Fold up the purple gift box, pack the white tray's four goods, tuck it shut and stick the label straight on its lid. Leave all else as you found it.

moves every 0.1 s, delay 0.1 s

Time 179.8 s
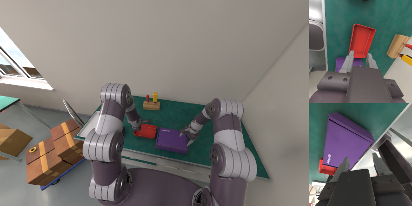C545 R558689335478597491553504416071e564571307 L469680361505592539512461591040e464562316 E512544

R541484497508464491500 L457505489532501495500
R540484498508463491500 L448509481526503494500
R540483497507463491500 L443511476520504494500
R534485497506468492500 L442512474517505494500
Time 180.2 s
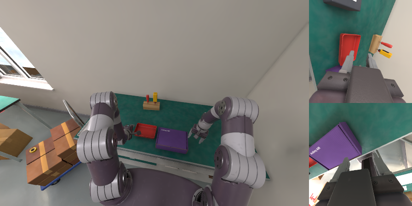C545 R574682334492600495589505454071e568565301 L453683357513566574508425565040e443576320 E512544

R519492498504482495500 L443512474515506495500
L443512474514506495500
R502499499 L444512475514506495500
L444512475514506495500
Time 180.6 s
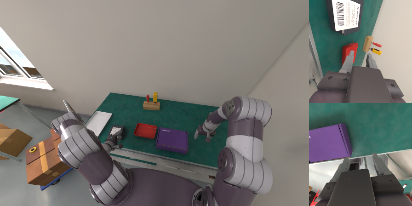C545 R583678334500600500598500482071e571562298 L429688348524546586506411546040e407594304 E512544

L445512475514506495500
R501500499 L454510478511505496500
L474506486506503498500
hold
